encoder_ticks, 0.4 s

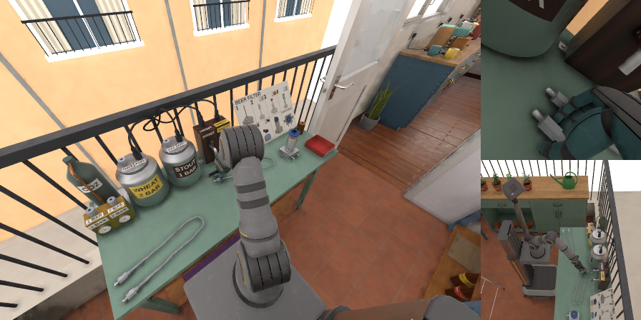R joints 23 38 3 110 -23 4 23, 492 -146 775, -14 6 -99, 92 -35 -16, 28, tips 13 19 104, 17 59 105, 3 60 105. Torso joints 518. Base. Camera 3 110 1490, 54 -42 -73, -61 -79 0
2307,2483,2080,3301,1783,2094,2306,28,13,19,104,17,59,105,3,60,105,518,0,0,2048

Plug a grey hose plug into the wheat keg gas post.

2305,2485,2079,3300,1784,2093,2307,2,13,27,104,17,51,105,4,51,105,518,0,0,2048
